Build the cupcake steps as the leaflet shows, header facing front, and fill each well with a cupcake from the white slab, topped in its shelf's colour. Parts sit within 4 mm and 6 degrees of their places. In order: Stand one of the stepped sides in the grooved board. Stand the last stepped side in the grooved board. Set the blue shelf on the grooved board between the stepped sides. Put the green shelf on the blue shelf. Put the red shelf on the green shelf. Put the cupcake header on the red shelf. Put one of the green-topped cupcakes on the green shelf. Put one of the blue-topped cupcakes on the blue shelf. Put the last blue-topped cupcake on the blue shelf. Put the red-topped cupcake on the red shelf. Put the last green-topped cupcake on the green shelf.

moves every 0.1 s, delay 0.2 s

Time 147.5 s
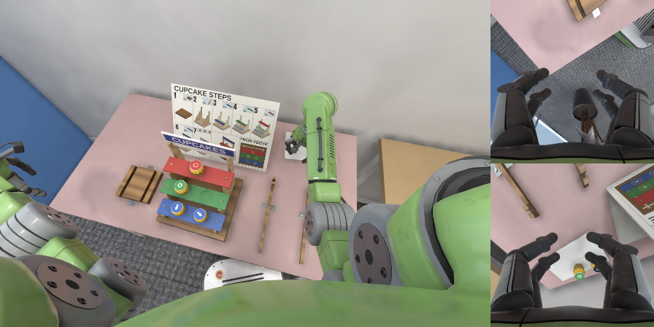C561 R559672359502600503427500569043t518471647i518530647m482529647r482470647e552621283 L348640308500600500568500427071t518544646i518457646m482456647r482544646e410596266

R530514541502514498500
R523514545502514498500
R516513546502513498500
R510512544502512498500
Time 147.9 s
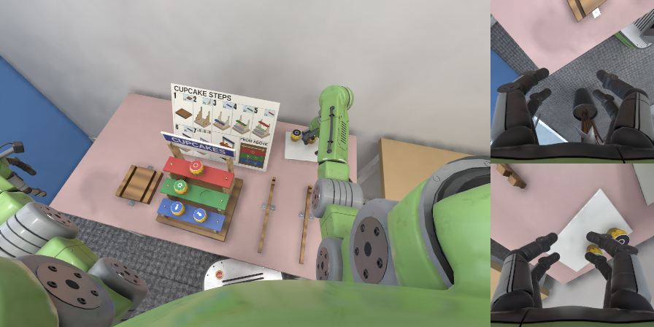C561 R574680378505600503446501584043t518471647i518530647m482529647r482470647e557617300 L348640308500600500568500427071t518544646i518457647m482456647r482544646e409596266

R505511535502509499500
R501511520502505499500
R500508508
R499503502
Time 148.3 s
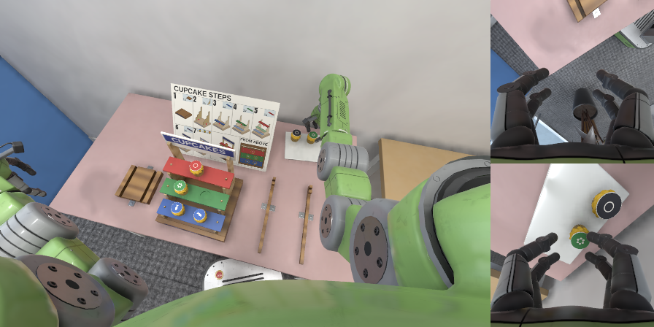C561 R578685392507600502458501591043t518471647i518530647m482529647r482470647e560609315 L348640308500600500568500427071t518544646i518457646m482456647r482544646e410596265

hold
Re498510497
R500500499501500500500e499509498
Re500505499
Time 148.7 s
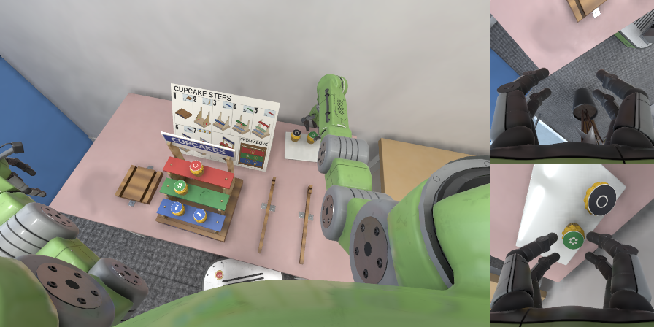C561 R577686394508600503458500591043t518471647i518530647m482529647r482470647e560610316 L348640308500600500568500427071t518544646i518457646m482456647r482544646e410596266

hold
hold
hold
hold
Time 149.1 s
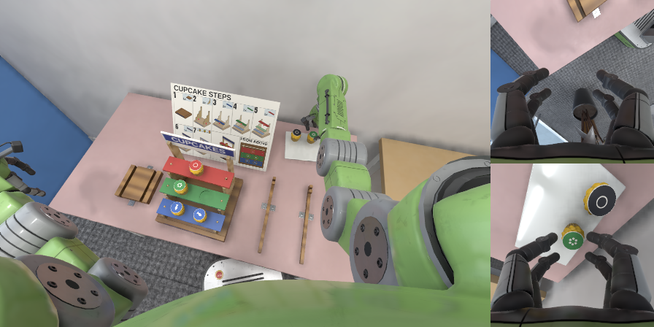C561 R577686393508600504458500591043t518471647i518530647m482529647r482470647e559611315 L348639308500600500568500427071t518544646i518457646m482456647r482544646e410596266

R499506499
R498513500499500500500
R499517500
R500517499t500503500i500497500m500497500r500503500
R500517498t500501500i500498500m500498500r500502500
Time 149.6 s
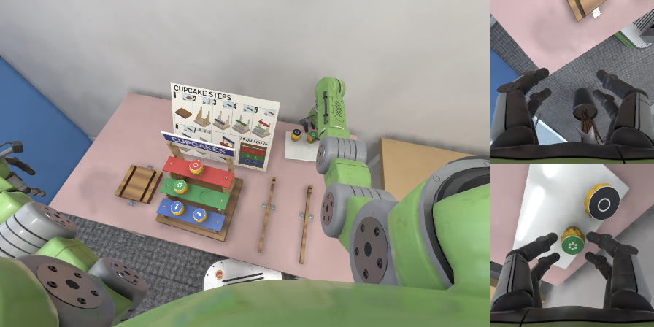C561 R577691394508600503458501591043t518471647i518530647m482529647r482470647e560611318 L348639308500600500568500427071t518544646i518457646m482456647r482544646e410596266

R500514499t500501500
R500507499t500501500i500499500m500498500r500501500
Ri500498500r500502500
Rm500499500
